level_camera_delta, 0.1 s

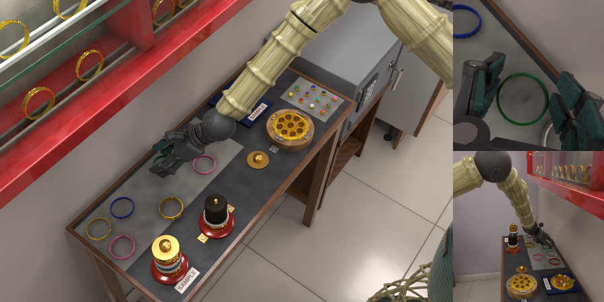R -180 1139 815, -71 71 2, 3 -1 100, 65. Base. Camera 1193, 0 80 60, 100 0 0

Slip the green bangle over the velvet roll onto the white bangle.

R524472472500500500498 B500500500
